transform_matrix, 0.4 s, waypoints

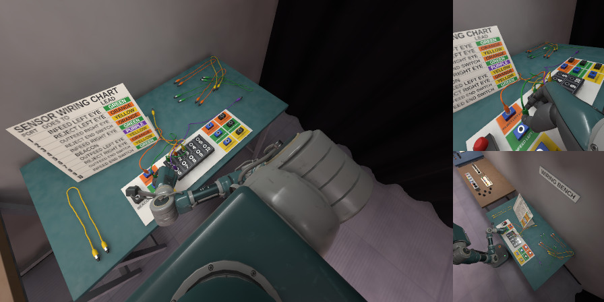R 433 38 102, 59 34 -73, 50 -87 0, 2, tips 13 35 125, 16 59 126, 6 45 62, -10 43 56, -22 42 51. Base. Head -44 64. Camera 96 -46 719, 32 -30 -90, -70 -72 0
matrix: 0.630 0.501 0.593 0.433 0.364 -0.865 0.345 0.038 0.686 -0.002 -0.728 0.102; gripper: 0.002; thumb: 0.013 0.035 0.125; index: 0.016 0.059 0.126; middle: 0.006 0.045 0.062; ring: -0.010 0.043 0.056; little: -0.022 0.042 0.051
base: 0.000 0.000 0.000
head: -0.770 1.115

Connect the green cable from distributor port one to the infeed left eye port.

matrix: 0.630 0.501 0.593 0.441 0.364 -0.865 0.345 0.060 0.686 -0.001 -0.727 0.091; gripper: 0.001; thumb: 0.014 0.047 0.121; index: 0.018 0.046 0.121; ring: -0.010 0.043 0.055; little: -0.021 0.041 0.052
head: -0.769 1.114
